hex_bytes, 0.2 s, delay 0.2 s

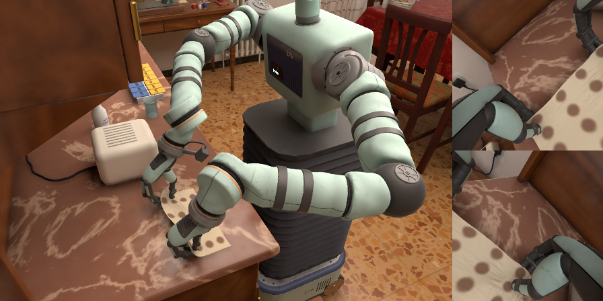R -144 558 559, 14 99 0, -91 13 -40, 19, tips 13 23 105, 17 55 106, 3 54 106. L -72 563 421, 13 97 19, 90 -20 39, 0, tips 13 -30 105, 18 -42 105, 4 -42 105. Camera 584, 0 60 80, 100 0 0

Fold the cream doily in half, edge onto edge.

80585D7CE69D8047EB8E880280D7FD8008008008008008007E27FA7F7800800800FFF800800800800800800800800800
